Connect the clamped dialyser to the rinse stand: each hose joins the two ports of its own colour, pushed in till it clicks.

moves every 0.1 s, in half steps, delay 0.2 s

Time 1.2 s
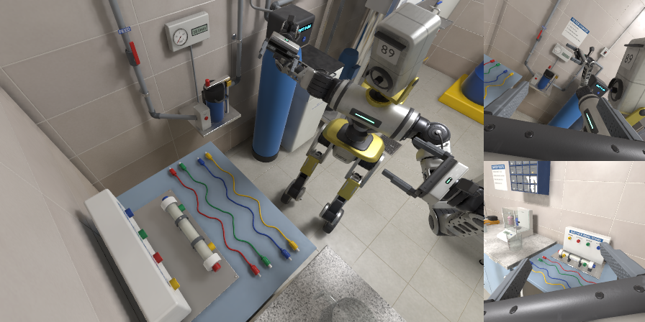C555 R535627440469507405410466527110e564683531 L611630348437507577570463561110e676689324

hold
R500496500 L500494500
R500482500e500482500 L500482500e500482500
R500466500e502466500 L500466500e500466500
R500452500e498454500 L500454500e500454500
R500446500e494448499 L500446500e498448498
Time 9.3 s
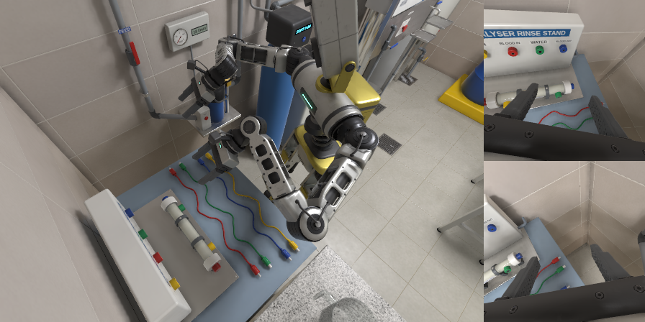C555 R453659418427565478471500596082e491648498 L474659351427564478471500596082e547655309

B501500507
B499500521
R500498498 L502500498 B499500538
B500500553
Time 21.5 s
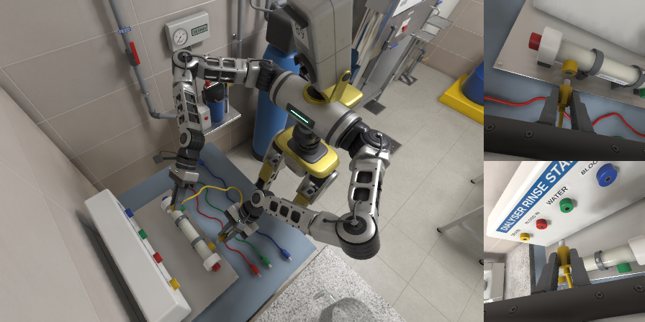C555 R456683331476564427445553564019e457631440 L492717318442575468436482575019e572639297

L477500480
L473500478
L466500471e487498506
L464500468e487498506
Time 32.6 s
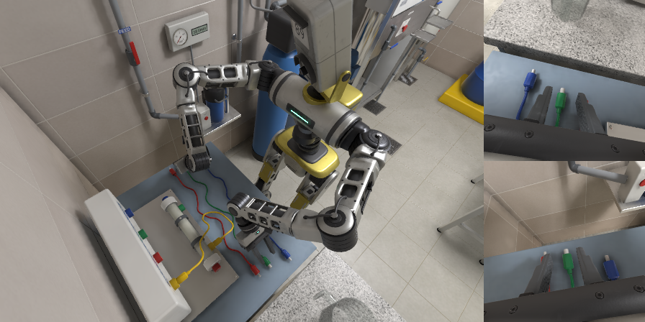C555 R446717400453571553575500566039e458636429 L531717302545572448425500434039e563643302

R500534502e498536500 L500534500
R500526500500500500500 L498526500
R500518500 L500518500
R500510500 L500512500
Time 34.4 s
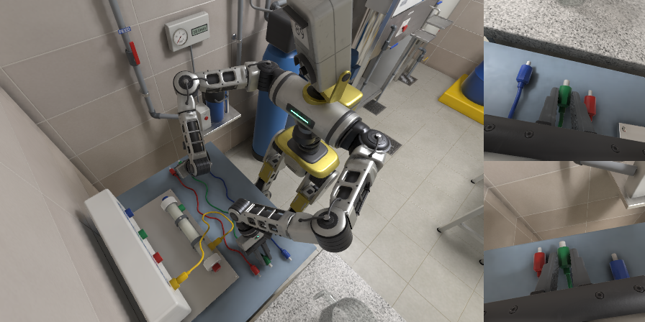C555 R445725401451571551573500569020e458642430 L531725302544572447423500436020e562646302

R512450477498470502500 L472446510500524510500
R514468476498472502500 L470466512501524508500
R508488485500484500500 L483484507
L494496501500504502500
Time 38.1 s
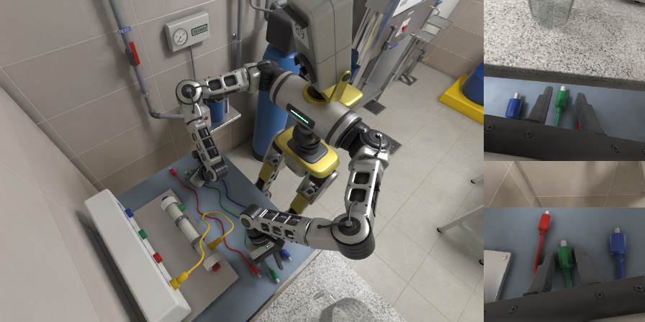C555 R454729390441572536553500585033e460647422 L537720291538571441416500445038e571642297

R500500502502506500500 L500530500
R500500500500504500500 L500520500
L500512500
hold
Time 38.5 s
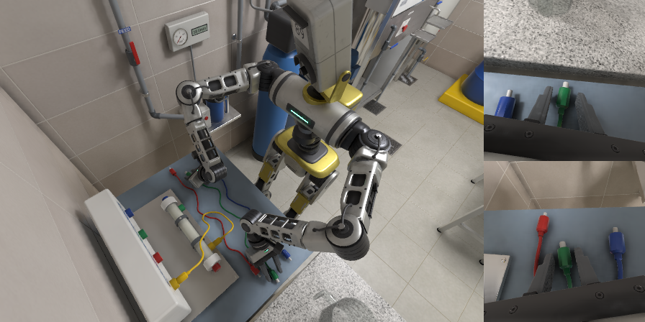C555 R454729390442572539556500583033e461647422 L538728290538571441416500445038e570647298

hold
R500502500500500500467 L500500502500500500462
hold
L500500500
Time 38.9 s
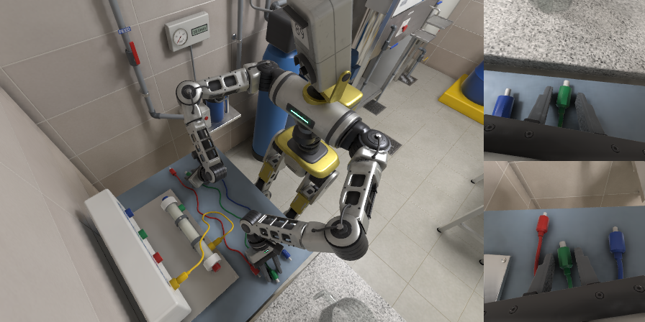C555 R454729390443572539556500583033e461647422 L538729290538571441416500445038e569648298

hold
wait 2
R500486500500498500500 L500486500500502500500
R498470500500496500500 L498470500500506502500
R498446498498492500500e497484508 L498448500501508504500e517458493
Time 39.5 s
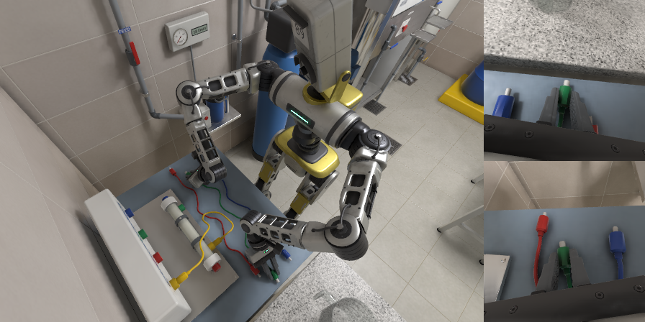C555 R454729390443572539556500583018e461647422 L537729291538571441416500445019e569648298

R501430496498488500500e492454525 L496432501501512504500
R501424494498480500500 L485426506501516506500
R504430486498476502500 L474430512501522508500
R509446479498470502500 L463444519500526510500
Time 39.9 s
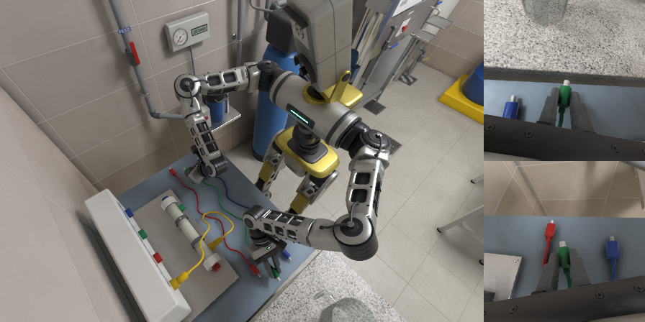C555 R454721390441572536553500585018e459641425 L537721290534572440414498449019e573640296

R512460474496466499500 L452458525502530512500
R515470470496464499500 L443466530502534514500
R517474468496462499500 L438468533502536516500
R519476467496462499500 L440470533502534514500
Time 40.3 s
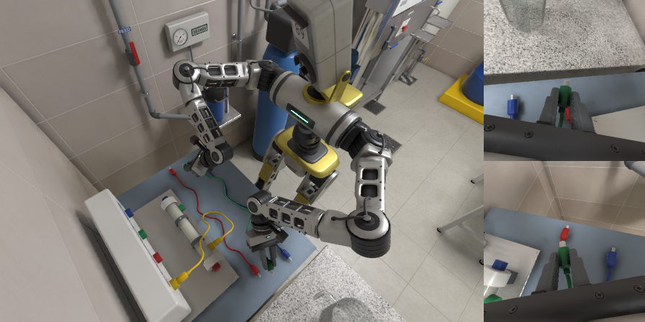C555 R456707386434573520532503595018e459632429 L529707294516575435406492468019e575632296

R519476467494462499500e502476512 L440470533502534514500e495478507
R519484469496462499500e502480510 L440470533504534515500
R519494469496462499500e500490510 L440468535504536515500
R521504467496462499500e499496508 L439470531502536514500
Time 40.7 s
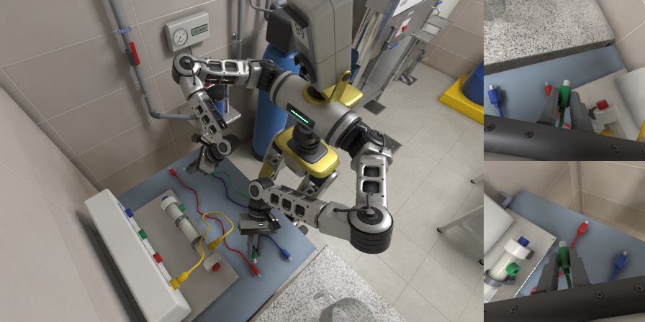C555 R459701378432573499504506600018e459628431 L517700301490576435402481492019e574628297

R523512467494462499500 L437472527502534516500
R525516467494462499500 L436476523502534514500
R525518467496462499500 L435478516502534514500
R523524467496460499500 L435480512502534514500
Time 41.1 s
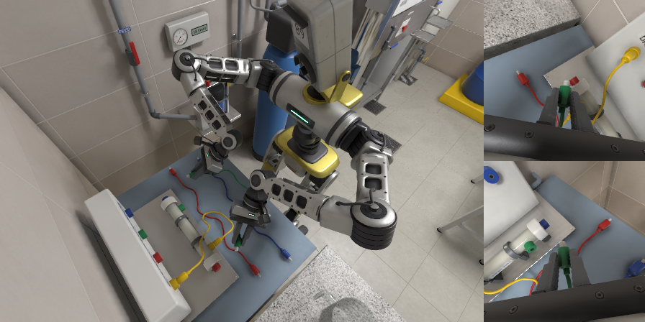C555 R464701372435573477476509597018e459626433 L504693308466574442406471517019e574626298

R516532464496462499500 L434480510504536517500e509500497
R506540462496466499500 L434480510504536517500
R494546461496470499500 L434480508502534514500
R483542463496478499500e493540509 L436482510502534514500
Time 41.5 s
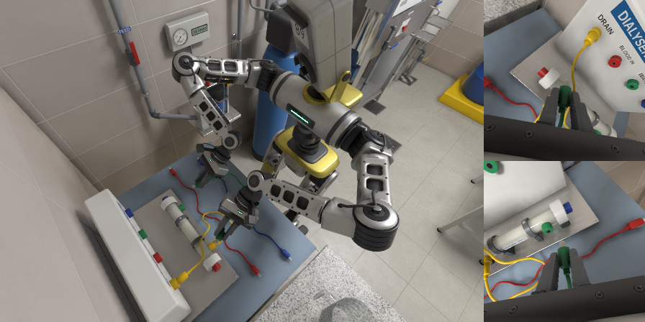C555 R468707364445572458450512586018e458630434 L489689312445571455417461540019e575626298

R477532466498486500500e495532503 L437480513502534514500
R478518474e498520500 L448482510502528512500
R481508481500498500500e501506494 L458486508502522510500
R487504490 L473492506501516506500
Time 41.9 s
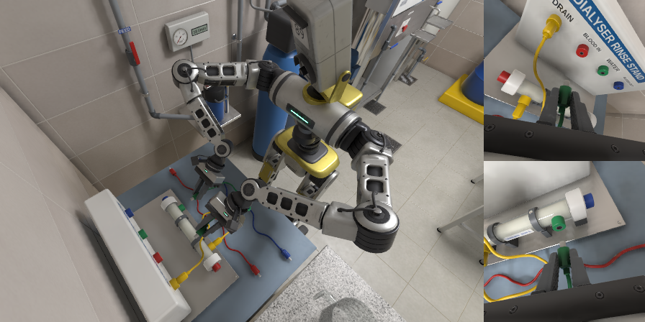C555 R465715356453571448436514576018e457637435 L476685314429564472434452558019e576628297

R493500493 L485496504501508504500
hold
L500500500500500500500
hold
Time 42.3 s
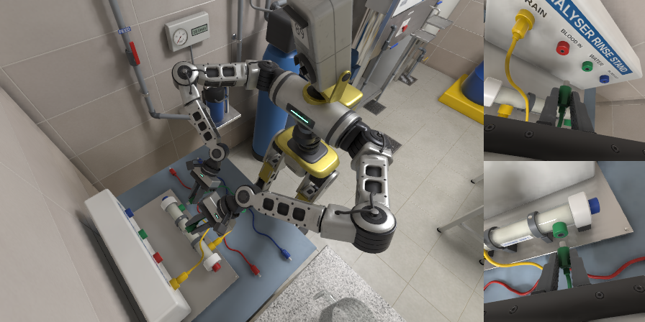C555 R463717354454571447436514575018e457638434 L469683315423561482444448565019e575628297

hold
R496500497
R491500495
R487500490
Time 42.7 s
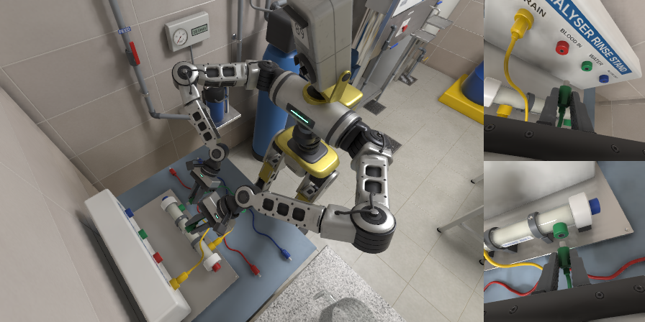C555 R462716353454571447436514575018e457638434 L469683315423561482444448565019e575629297

R484500487e497508506
R478500483e497518508
R473500480 L500500500
R469500475
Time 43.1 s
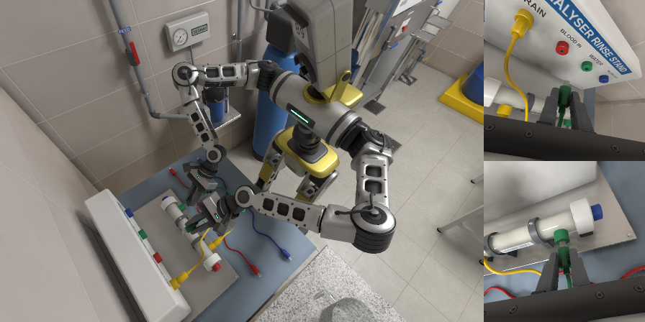C555 R460717351454572447435514575018e457638434 L469683315423561482444448565019e575628297

R462500470
R462500470
R465500474
hold
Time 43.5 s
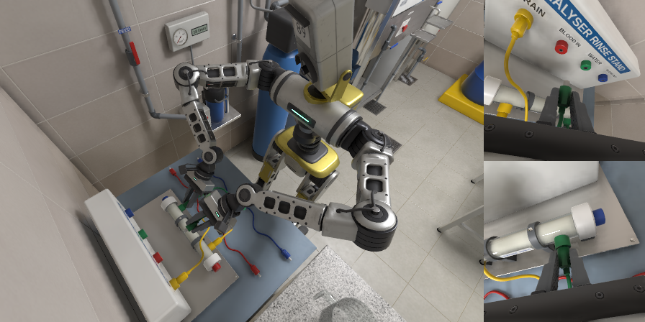C555 R458717349455573448436514575018e457640434 L470682316422560482444448565019e575629297

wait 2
R483500489
R500500502
R503498505
hold
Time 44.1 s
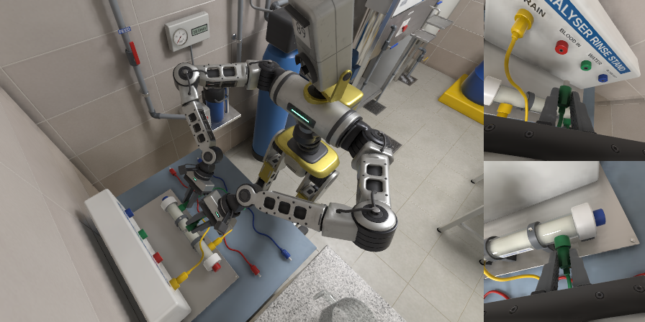C555 R458717349456573448435514575018e457640435 L470682316422560482444448565019e575629297

hold
hold
hold
hold
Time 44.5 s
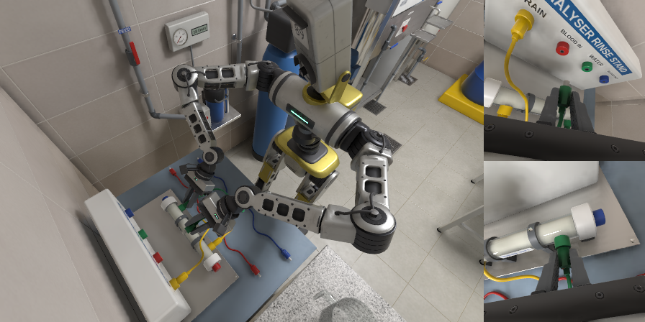C555 R458717349454571447435514575018e457641435 L469683315423561482444448565019e575629297

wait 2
R501498504500500500515
R503496505e500490500
R503490505500500500507
R507478507
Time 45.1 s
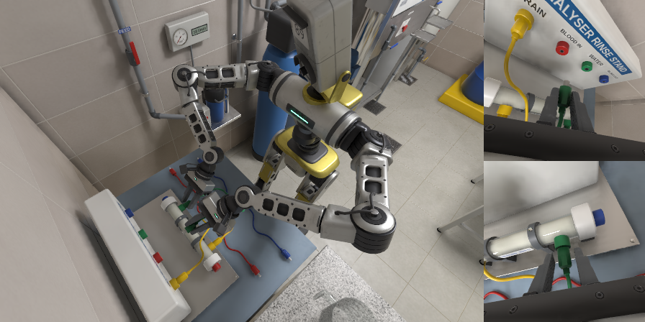C555 R458716350454571447435514575033e457641435 L469683315423561482444448565019e575629297

R510462514500502500500
R512450524500506502500 L500500502
R511446532502512502500e501464518 L495502503
R504452541506522503500e505462507 L478506511
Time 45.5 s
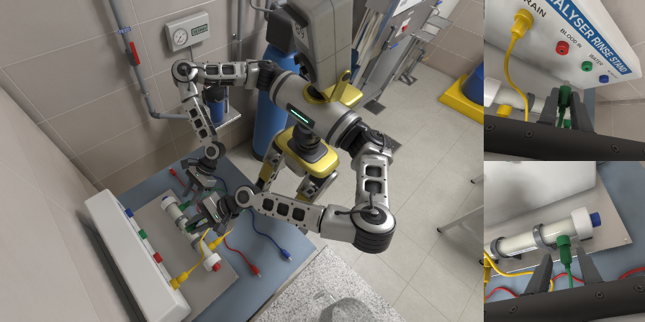C555 R460710352453571448436514576039e457638437 L469683315423561482444448565019e575628297

R495458546508530503500 L457512520
R490464549508534503500 L432520532e432512532
R490466551508536503500 L417524538e418518544
R490466553507538505500 L416526532e426522545
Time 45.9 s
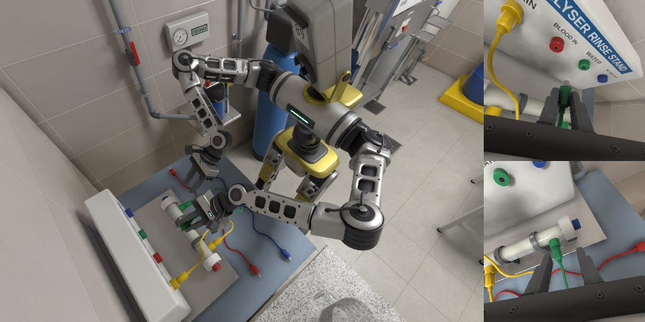C555 R460700361444572459450510586039e457631440 L463685318423561482444448565019e570630299

R490466551507538505500 L427526517
R493468547507536505500 L444520497
R493472545508532503500 L462514484
R495478534506524503500 L476506482
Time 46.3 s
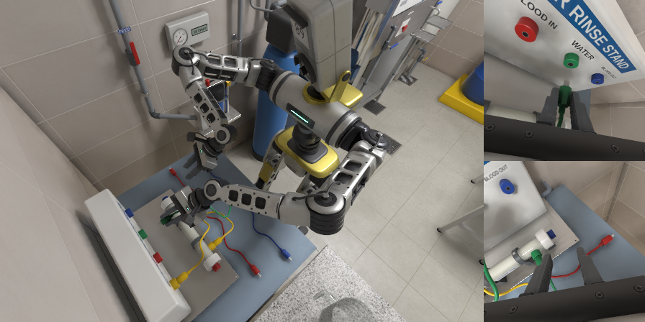C555 R458693372433571480475504597039e458626439 L446690324423561482444448565019e554634309

R497486522502516502500 L488502488
R498494510
R499498504 L498498498
hold
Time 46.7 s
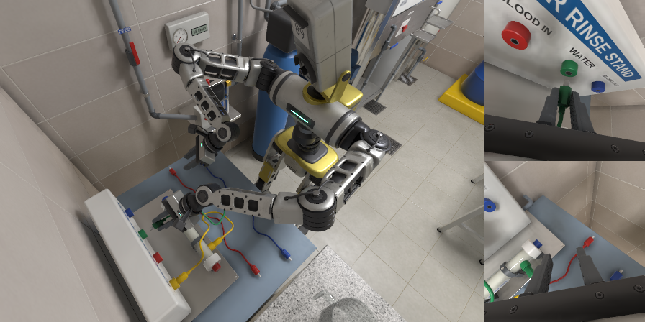C555 R457689379430571492490501599039e459624439 L442691320423561482444448565019e551637312

hold
L496500497
L491500495
L487500490
L484500487
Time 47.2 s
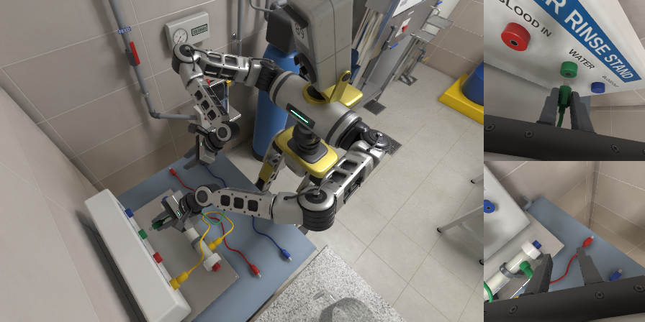C555 R457689379430571493490500599039e459624439 L441691320423561482444448565019e550637312

L482500485
L480500483
L477500480e483506516
L471500475e481506519
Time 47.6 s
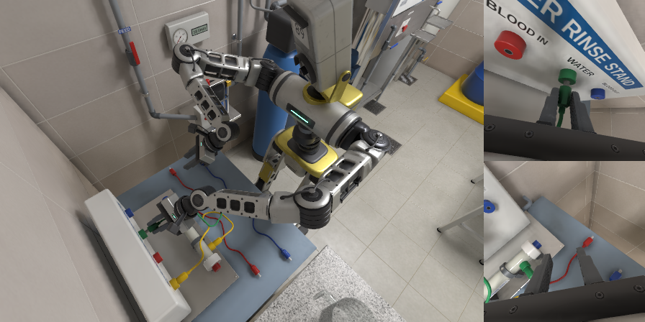C555 R457689379430571492490500599039e459624439 L438691318423561482444448565019e548638314

L470500473
L471500475
hold
hold
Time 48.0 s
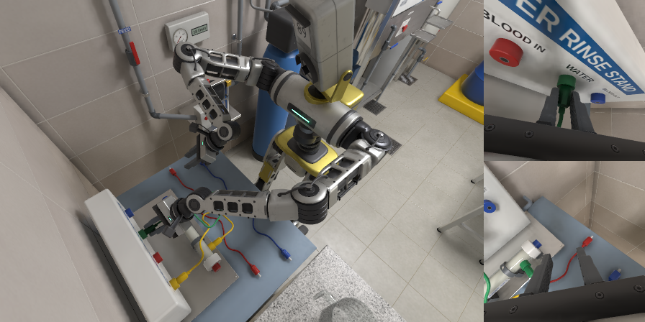C555 R458688379429570492490501599039e459624439 L436691316424562483444449565019e547639316

L489500490
L502500500
L504500503
hold
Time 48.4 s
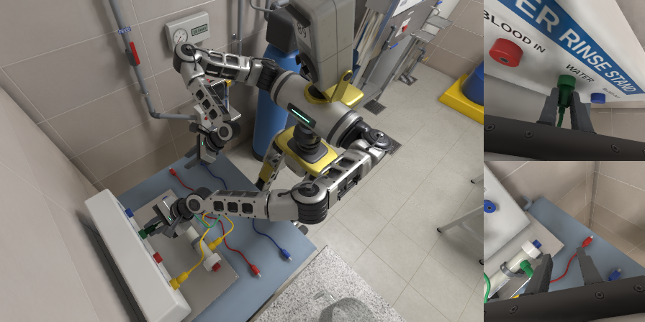C555 R458689379429570492490501599039e459624439 L436691316424562483444449565019e547638315

hold
hold
R498502502502504500500
R493502505502510500500 L502498502500500500514
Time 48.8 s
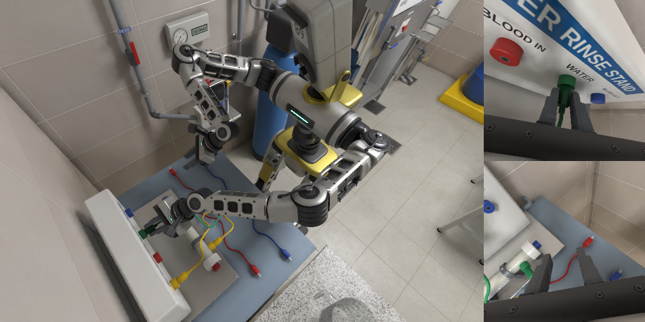C555 R457689379430571493490500599039e459624439 L436691316423561482444448565019e547638315

R487504508500518500500 L504496503
R482508511500522500500 L504490501500500500507
R478510515500526500500 L510478502
R478510515500528500500e502502488 L521464505
